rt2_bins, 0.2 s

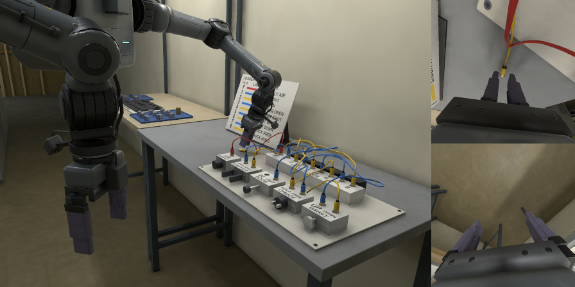R 261 -383 157, 0 0 -100, 0 100 0, 94. L 373 513 43, -31 14 -94, -40 -92 0, 22. Base. Camera 549 -805 456, -21 93 -30, 97 23 1

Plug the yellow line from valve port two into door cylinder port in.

0 128 128 128 128 128 128 0 128 128 115 128 128 129 196 128 128 128
